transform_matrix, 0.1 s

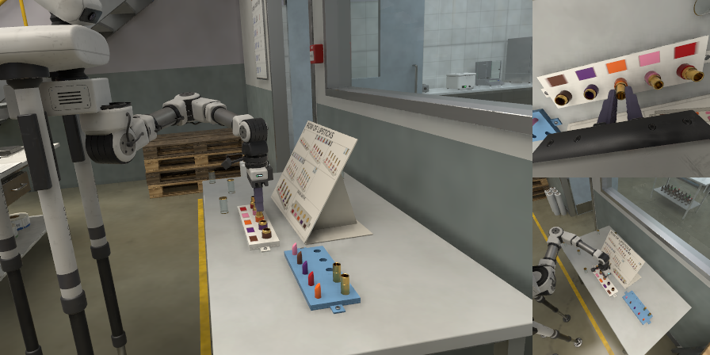R 626 -22 63, 0 0 -100, 0 100 0, 16. Base. Camera 479 -1170 459, 14 95 -26, 98 -17 -7
matrix: -1.000 0.003 -0.001 0.626 0.003 1.000 0.004 -0.022 0.001 0.004 -1.000 0.063; gripper: 0.016
base: 0.000 0.000 0.000

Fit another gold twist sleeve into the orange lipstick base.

matrix: -1.000 0.002 -0.001 0.626 0.002 1.000 0.004 -0.022 0.001 0.004 -1.000 0.054; gripper: 0.000
